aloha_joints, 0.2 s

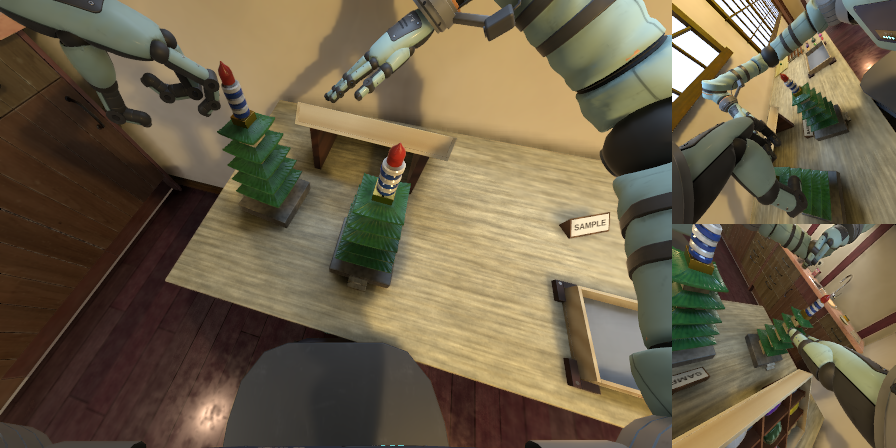R joints 96 48 -48 77 145 -104 -13, 575 -74 211, -1 1 -100, -15 99 1, 23, tips 47 87 63, 23 121 81, 3 126 89. L joints 88 80 -29 120 150 -97 23, 420 162 294, 1 0 -100, -24 97 0, 30, tips 12 -10 91, 13 -69 91, 5 -37 62. Torso joints 128. Base. Head 0 46. Camera 219 1 452, 46 0 -89, 0 -100 0
[1.536, 1.405, -0.501, 2.090, 2.612, -1.687, 0.395, 0.37, 0.012, -0.010, 0.091, 0.013, -0.069, 0.091, 0.005, -0.037, 0.062, 1.675, 0.838, -0.833, 1.341, 2.533, -1.820, -0.230, 0.29, 0.047, 0.087, 0.063, 0.023, 0.121, 0.081, 0.003, 0.126, 0.089, 0.128, 0.000, 0.000, 0.000, -0.001, 0.798]

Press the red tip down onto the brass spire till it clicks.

[1.535, 1.406, -0.500, 2.091, 2.612, -1.686, 0.394, 0.37, 0.012, -0.010, 0.091, 0.013, -0.069, 0.091, 0.006, -0.037, 0.062, 1.667, 0.828, -0.836, 1.322, 2.507, -1.819, -0.251, 0.29, 0.047, 0.087, 0.063, 0.023, 0.121, 0.081, 0.004, 0.129, 0.086, 0.128, 0.000, 0.000, 0.000, -0.001, 0.799]
